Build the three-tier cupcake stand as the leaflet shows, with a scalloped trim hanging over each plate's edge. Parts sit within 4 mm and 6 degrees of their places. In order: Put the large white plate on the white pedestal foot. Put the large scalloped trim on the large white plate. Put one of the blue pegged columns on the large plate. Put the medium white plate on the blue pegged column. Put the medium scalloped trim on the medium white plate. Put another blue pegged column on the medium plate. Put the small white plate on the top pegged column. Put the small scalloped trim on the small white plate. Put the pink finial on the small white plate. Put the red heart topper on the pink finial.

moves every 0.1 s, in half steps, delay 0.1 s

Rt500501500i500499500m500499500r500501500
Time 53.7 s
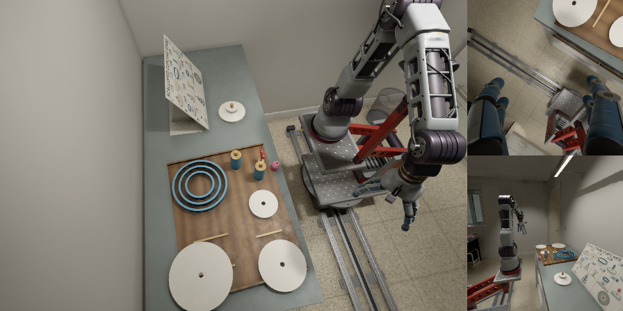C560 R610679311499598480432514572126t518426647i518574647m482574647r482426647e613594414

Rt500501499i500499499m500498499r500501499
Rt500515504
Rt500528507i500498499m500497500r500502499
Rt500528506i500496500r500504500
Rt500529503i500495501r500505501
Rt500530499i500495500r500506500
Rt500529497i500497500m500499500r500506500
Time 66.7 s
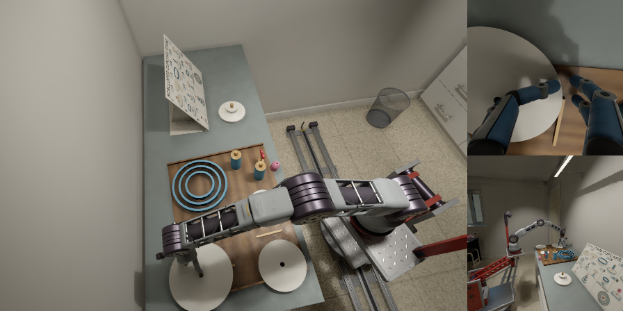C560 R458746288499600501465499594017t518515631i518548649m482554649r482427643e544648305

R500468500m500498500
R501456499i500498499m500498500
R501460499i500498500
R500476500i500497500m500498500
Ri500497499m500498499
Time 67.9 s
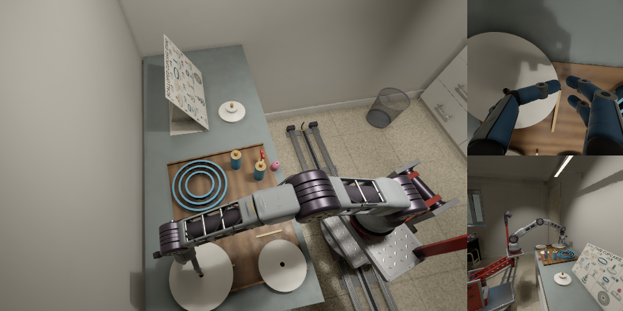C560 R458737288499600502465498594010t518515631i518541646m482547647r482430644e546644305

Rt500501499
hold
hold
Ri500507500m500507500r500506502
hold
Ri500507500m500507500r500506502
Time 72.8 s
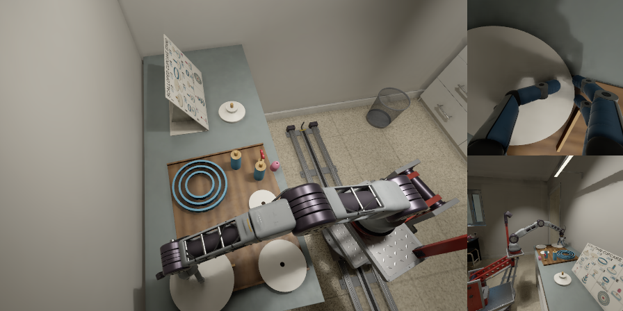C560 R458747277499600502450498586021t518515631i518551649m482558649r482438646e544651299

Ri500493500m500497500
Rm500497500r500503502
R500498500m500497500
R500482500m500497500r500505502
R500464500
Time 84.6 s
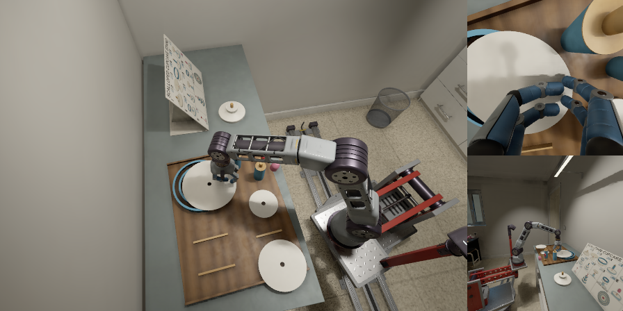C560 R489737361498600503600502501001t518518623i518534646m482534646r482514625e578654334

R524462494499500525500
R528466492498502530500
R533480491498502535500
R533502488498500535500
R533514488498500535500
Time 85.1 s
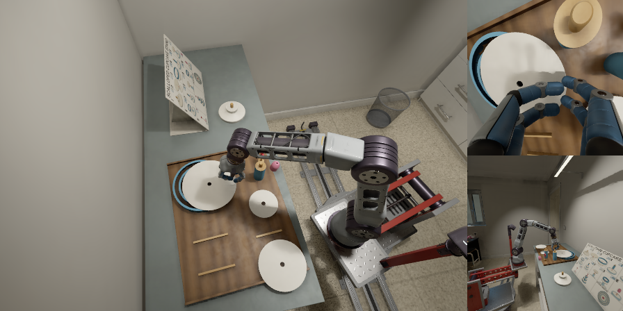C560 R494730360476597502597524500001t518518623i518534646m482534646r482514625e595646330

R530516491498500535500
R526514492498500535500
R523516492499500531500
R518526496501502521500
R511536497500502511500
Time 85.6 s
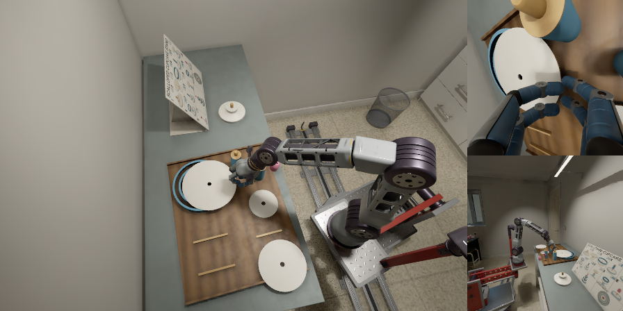C560 R500733357448585500585552500001t518518623i518534646m482534646r482514625e613642325

R504542499
R500538500
R500524500
hold
hold
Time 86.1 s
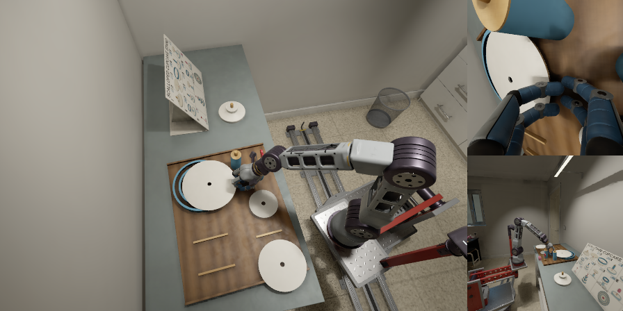C560 R501742357444583500583556499001t518518623i518534646m482534646r482514625e612642326

hold
R484502501
R469502502
R460504502
R467500501
R479500501
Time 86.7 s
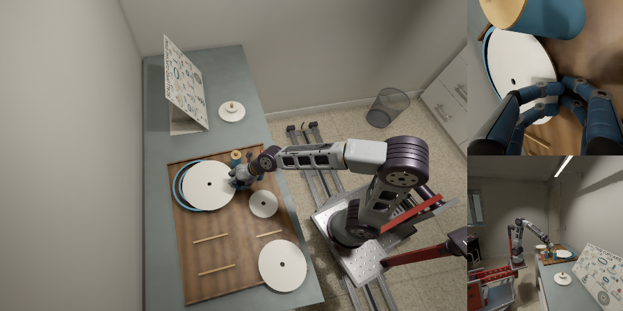C560 R497742357444583500583556499001t518518623i518534646m482534646r482514625e607643327

R492498500
hold
hold
Ri500490500m500490500
Ri500492501m500492501
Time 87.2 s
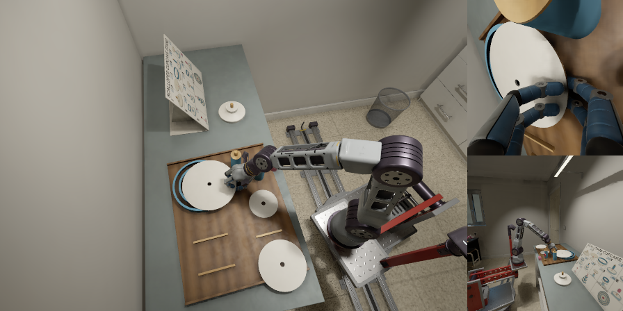C560 R494742357444583500583556499001t518518623i518534646m482534646r482514625e605644328

Ri500486497m500486497
Ri500486496m500486496
Ri500486496m500486496
Rt500501498i500486495m500487495
Rt500502495i500487495m500487495r500501500
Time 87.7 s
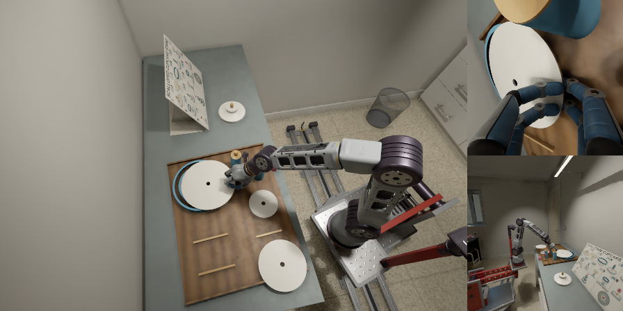C560 R494742357444583500583556499000t518517623i518521644m482520644r482513625e605644328

Ri500487495m500487495r500502500
Rt500503494r500504500
Rt500502495i500493498
Rt500501499r500503501
hold
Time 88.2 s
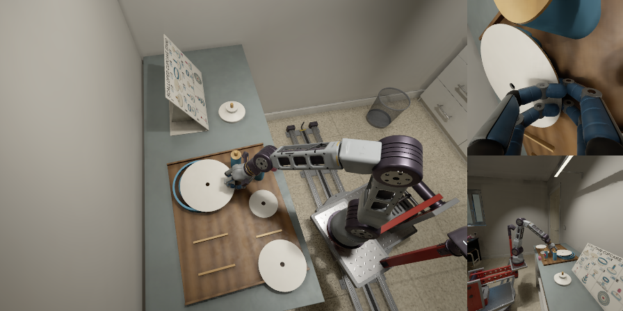C560 R494742357444583500583556499000t518520616i518514642m482518644r482514623e605644328

R500498500
R500482500
R500466500
R500458500t500498506i500494498
R500462500i500493497
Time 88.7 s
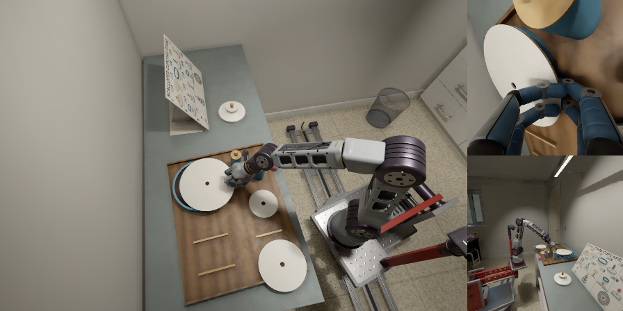C560 R494738357444583500583556499000t518520617i518514642m482518644r482514623e607643327

R500476500i500491496
Ri500490495
hold
Rt500497504
R501496501
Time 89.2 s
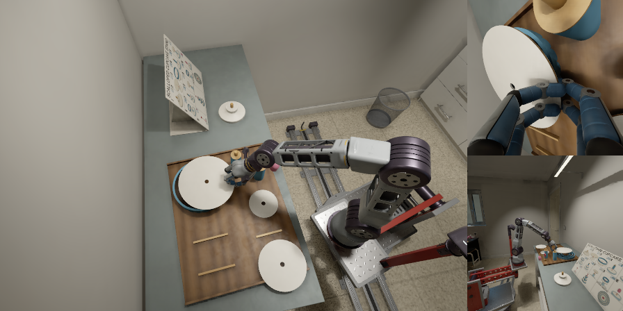C560 R494734357444583500583556499000t518519619i518513642m482517644r482514623e609643327

R501476504
R501452510500502500500
R502424514500504500500
R505406520500504500500
R505394523500504500500
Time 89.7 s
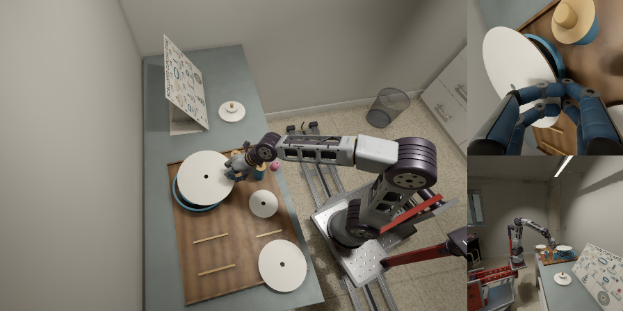C560 R494722359444583501583556497000t518519619i518513642m482518644r482514623e612642326

R506396530499506501500
R510410548499514501500
R517432570497520500500
R520468588497524500500
R523502600496526501500
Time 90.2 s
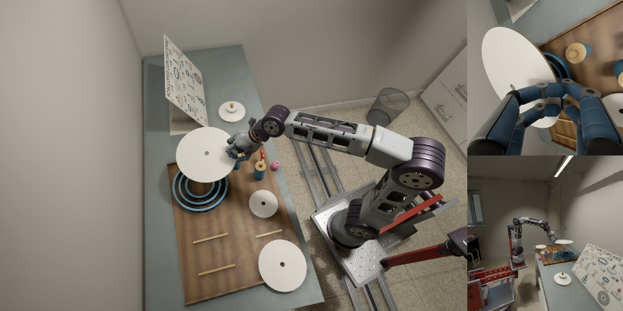C560 R497700372444583506582556487000t518519619i518513642m482518644r482514623e616642325

R524524604496526501500
R524532604497526503500
R526534603499524501500
R526534603499522501500
R524534604499518501500
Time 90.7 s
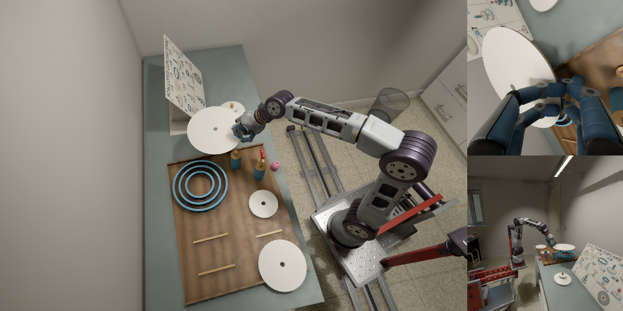C560 R503706396445582514577556469000t518519619i518513642m482518644r482514623e612643331

R524534601499516501500
R524536601500516500500
R524536601500516500500
R524540601499514501500
R524542598499514501500
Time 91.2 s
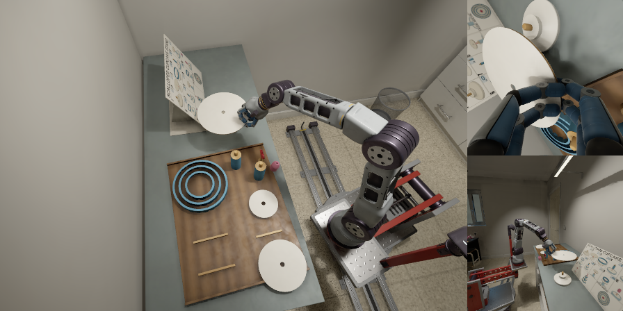C560 R510715425448582521570556457000t518519619i518513642m482518644r482514623e606646342

R524544598500514500500
R522544595501514501500
R519546581501510501500
R515546563500508500500
R509544536
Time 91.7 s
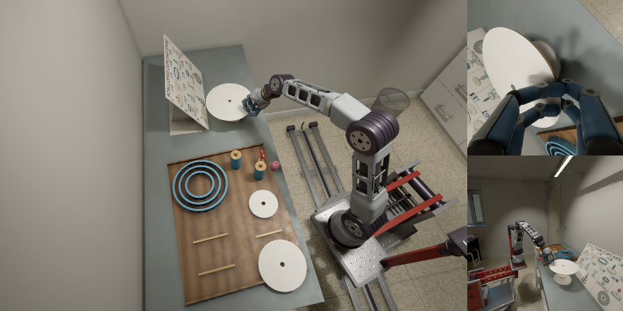C560 R515727448449582526565556449000t518519619i518513642m482518644r482514623e601651357

R502540514
R501524501501502501500
hold
hold
R499500499
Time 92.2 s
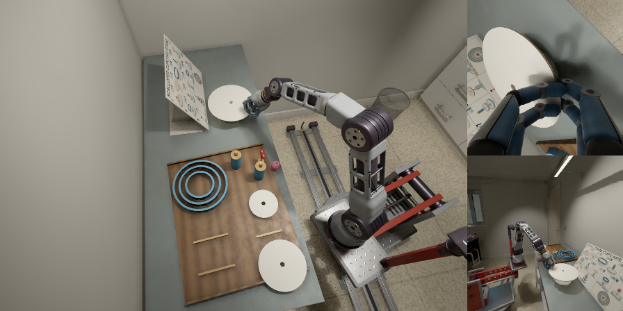C560 R516733451450582527564557448000t518519619i518513642m482518644r482514623e599654361

hold
hold
R503504500496500498500
R504512502493500498500
R504518502494500500500
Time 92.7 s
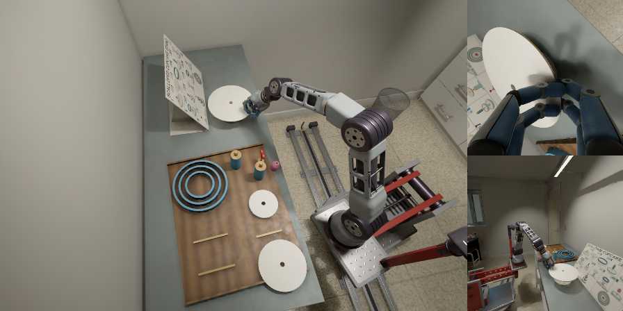C560 R516734451450583526564555447000t518519619i518513642m482518644r482514623e599654361

R503520500
R501520499
R500522500
R500520500
R500518500
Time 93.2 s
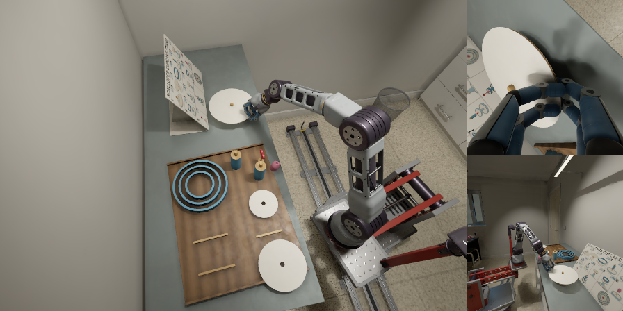C560 R517739451450583524564555446000t518518619i518513642m482518644r482514623e598655363

R500510500
hold
hold
Rt500506495i500507499m500508500r500505493
Rt500509488i500506498m500507499r500507491
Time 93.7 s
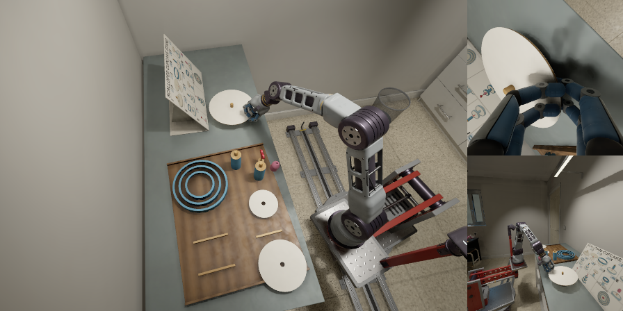C560 R517741451450583524564555446000t518518619i518513642m482518644r482514623e598655364

Rt500508489i500506498m500506498
Ri500508500m500509500
Ri500514503m500512502
Rt500501499i500512503m500509502
Ri500508503m500505503
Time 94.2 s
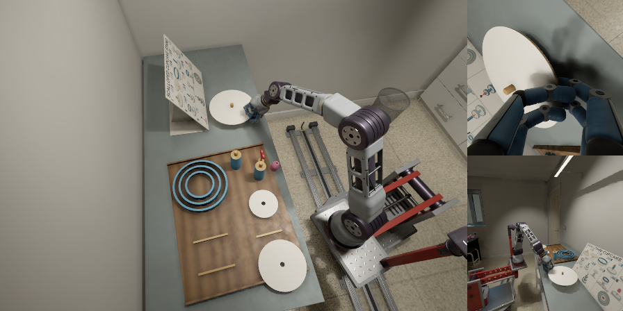C560 R517741451450583524564555446000t518527608i518523641m482529643r482521615e598655364

Ri500504503m500502502
hold
Ri500503503
Ri500502501
hold
R503500497
R514500492
R530496485
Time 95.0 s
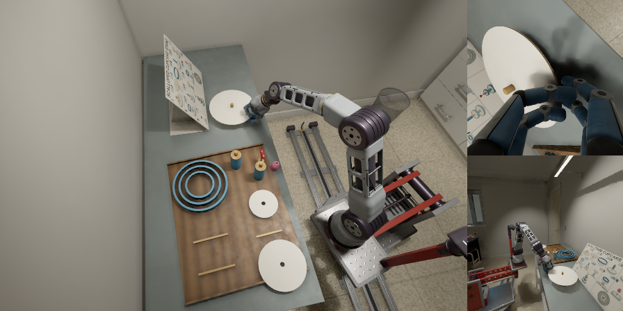C560 R517741451450583524564555446000t518528607i518534646m482535646r482521614e598655363

R539490483
R540480481
R533462485
R523446489
R513448493
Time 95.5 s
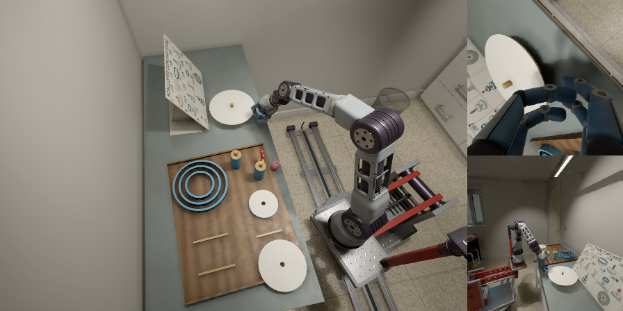C560 R526735447450583525564555446000t518528607i518534646m482535646r482521614e604651358

R509462495
R504480499
hold
hold
hold
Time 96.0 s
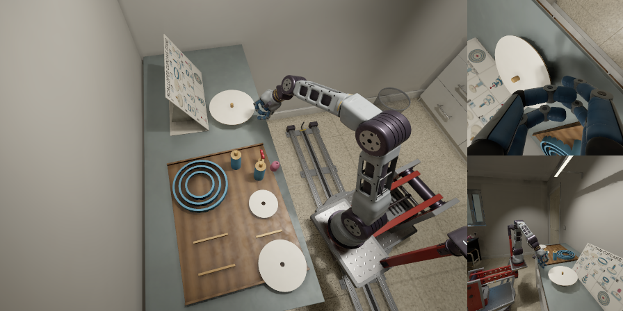C560 R528729446450583525564555446000t518528607i518534646m482535646r482521614e606649354

R493490479499494499500
R486478453499486496500
R478464427499480493500
R471458412497476491500
R468454403497474491500
R469454400497472491500
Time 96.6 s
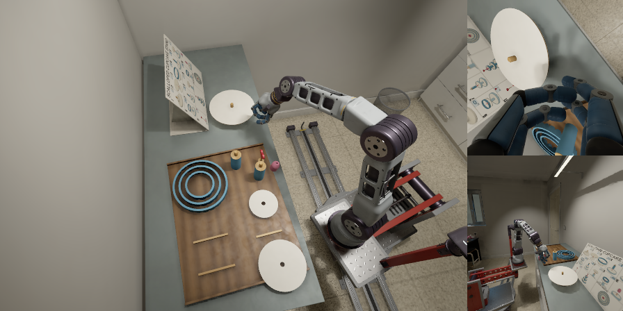C560 R524722433451585517573551454000t518528607i518534646m482535646r482521614e608647348

R467458399497472491500
R467462396497474491500
R466468394497474491500
R466474392497474491500
R465484390497474491500
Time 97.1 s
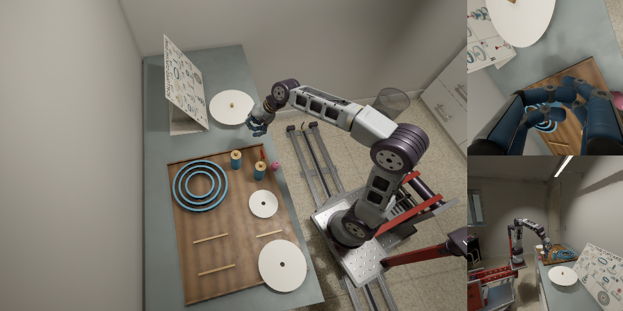C560 R515712406455589505585545472000t518528607i518534646m482535646r482521614e610644337

R465490390499474493500
R465496390500474492500
R465502390500474492500
R465506390500474492500
R465506390502474493500
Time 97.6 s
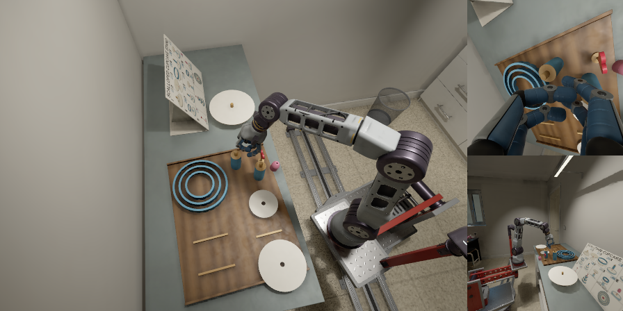C560 R507710377462592496592538492000t518528607i518534646m482535646r482521614e610643331

R465504390502472493500
R465506390503470492500
R465506390502468490500
R463506389504466490500
R465506390504464490500
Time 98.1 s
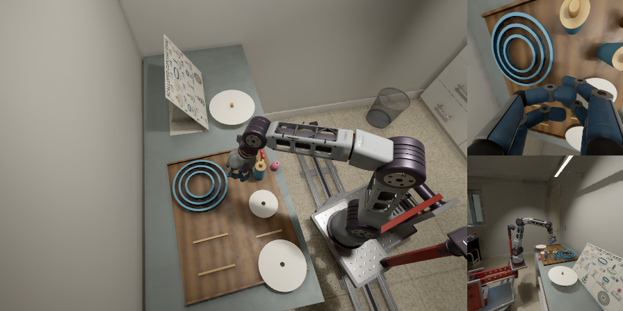C560 R498712349471595490594530517000t518528607i518534646m482535646r482521614e605643327

R463506389504464490500
R465506390504464490500
R465506387504464490500
R466502392504466490500
R467500399504472493500
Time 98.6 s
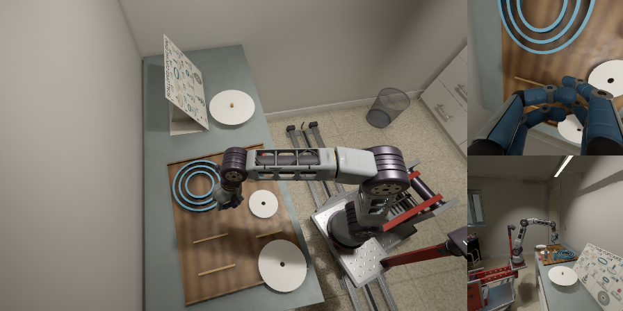C560 R489713320483598488586520547000t518528607i518534646m482535646r482521614e593647322

R474496420504480496500
R483496444503486497500
R492496472
hold
R500500500
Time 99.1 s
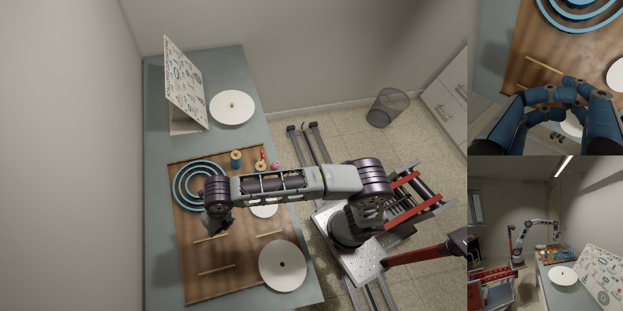C560 R484713302490599490577515562000t518528607i518534646m482535646r482521614e584650316

hold
hold
R500500500
B499498500
B497492500
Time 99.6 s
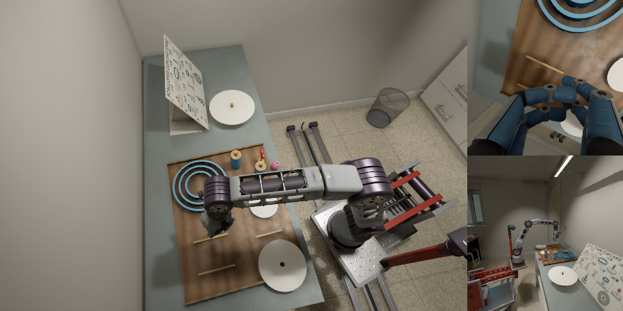C560 R484713302489599489577515561000t518528607i518534646m482535646r482521614e584650316

B495483499
B494474499
B491466499
B488459499
B487451499
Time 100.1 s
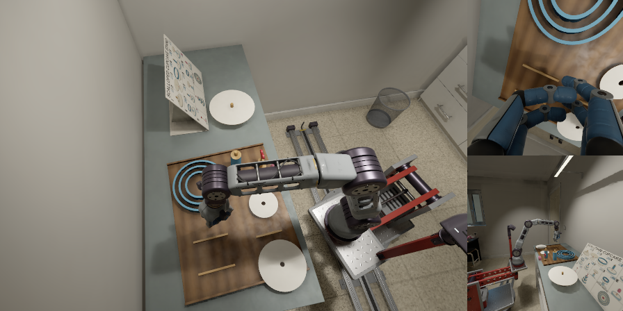C560 R482713312489599489578515561000t518528607i518534646m482535646r482521614e582650326

B486445499
B484439499
B483435498
B482432498
B481430498
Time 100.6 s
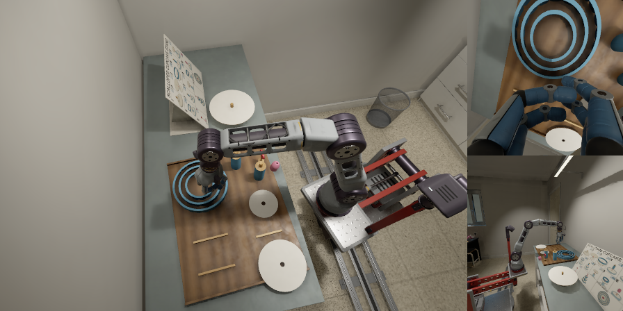C560 R476713343489599489578515561000t518528607i518534646m482535646r482521614e577650356

B482428499
B482427498
B481429498
B482431498
B484435499
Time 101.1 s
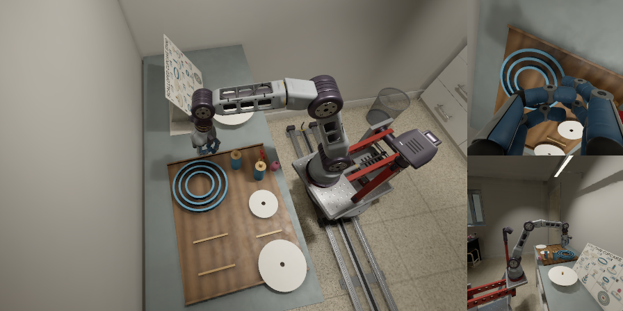C560 R469712382489599489578515560000t518528607i518534646m482535646r482521614e570650394

B485439499
B486444499
B487450499
B489458499
B492465499
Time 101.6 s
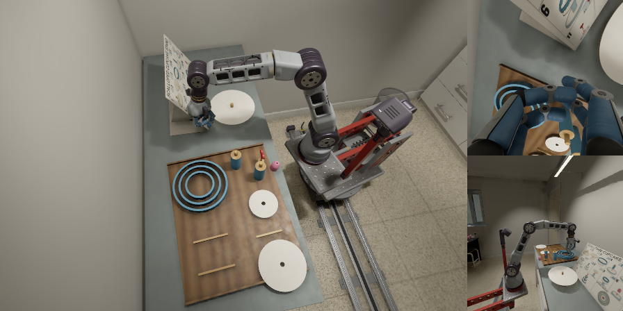C560 R463713413489599489579515560000t518528607i518534646m482535646r482521614e564650425

B494473499
B495482499
B497492500
hold
hold
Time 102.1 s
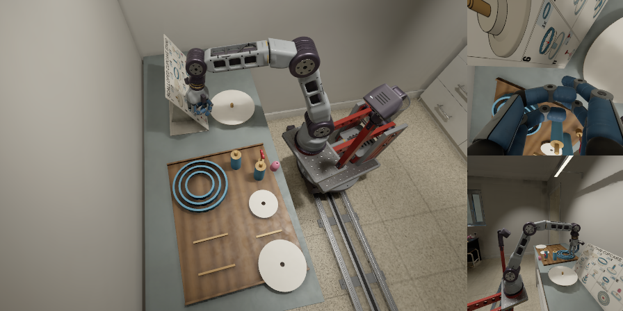C560 R461712427489599489579515560000t518528607i518534646m482535646r482521614e562650438

hold
hold
R508506479501494499500t500495509i500493501m500492501r500494510
R517514457503488497500t500461537i500482500m500482500r500463532
R526524429506482494500t500463536
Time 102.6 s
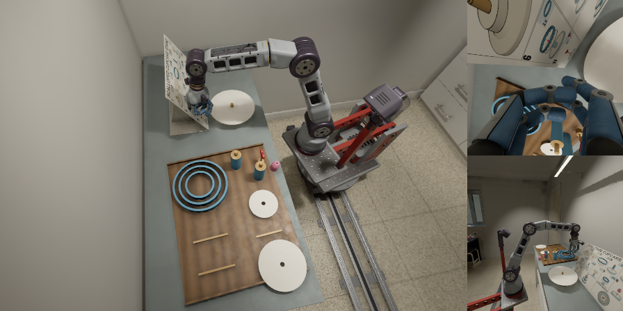C560 R461713425490599490578515561000t518527609i518534646m482534647r482520616e562650437

R533528413506480494500t500467526
R536532402509478495500t500484508
R536532402507476496500m500498500
R537534399509474495500
R538532403509474495500t500497500
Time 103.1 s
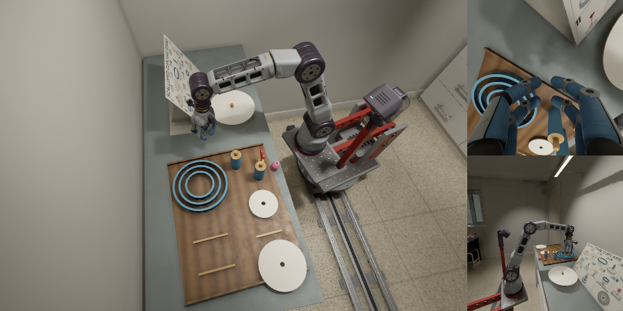C560 R469719406495600494568508573013t518488646i518517646m482517646r482485646e563650430

R536532408509474495500
R530532422507476496500
R520538448
R509546478501494499500
R502548496
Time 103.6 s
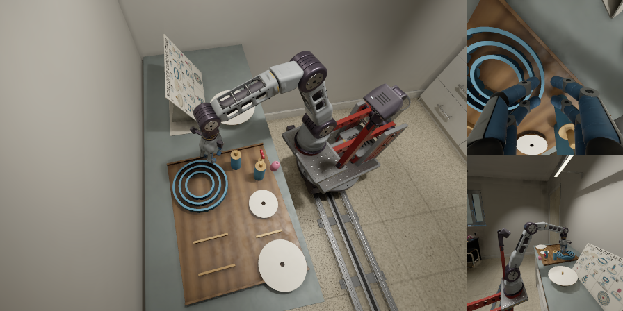C560 R478729383499600501550499587017t518484646i518517646m482517647r482484646e563652421

R500542500
R500524500
hold
hold
hold
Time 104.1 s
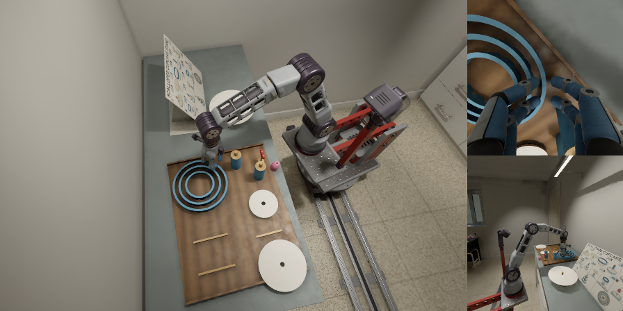C560 R478737382500600501549499587017t518484646i518517646m482517647r482484646e561653420

hold
hold
R499500499
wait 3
R499514501
R497528500501500499500
R499534501
R500528503
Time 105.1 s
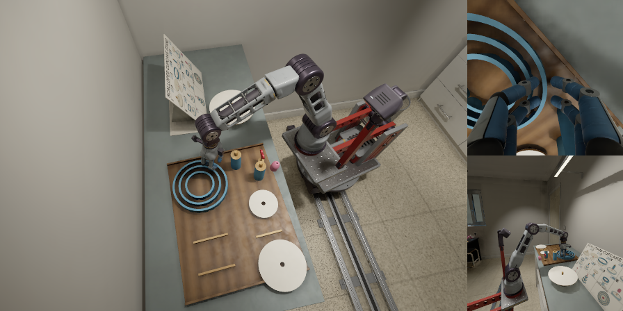C560 R478741382500600502549498587017t518484646i518517646m482517647r482484646e560653419

R504518510
R507512513
R510510516
R508512514
R505508509
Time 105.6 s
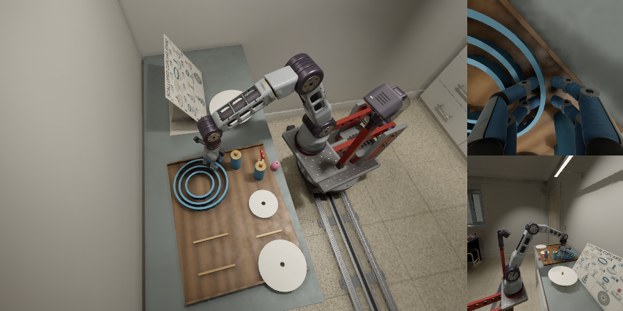C560 R479745384500600502549498587017t518484646i518517646m482517647r482484646e560653420

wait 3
Rt500502500i500497500m500497500r500503500
Rt500504500i500496500m500495500r500504500
Ri500496500r500504500
Rt500504500i500496500m500495500r500504500
Rt500504500i500496500m500495500r500504500
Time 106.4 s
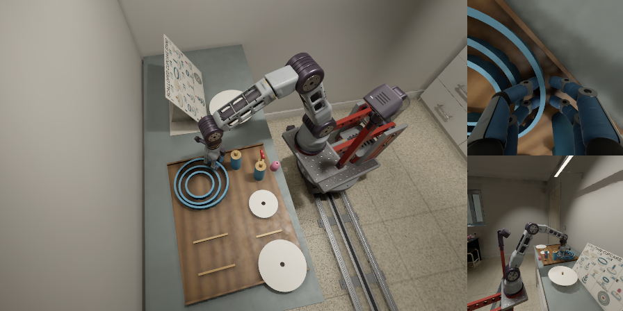C560 R479746385500600502549498587011t518487646i518513646m482513647r482487646e561653420

Rt500504500i500496500m500495500r500504500
Rt500504500i500496500m500495500r500505500
Rt500502500i500496500m500495500r500505500
Rt500501500i500499500m500498500r500501500
Rt500505498i500492496m500492496r500508496
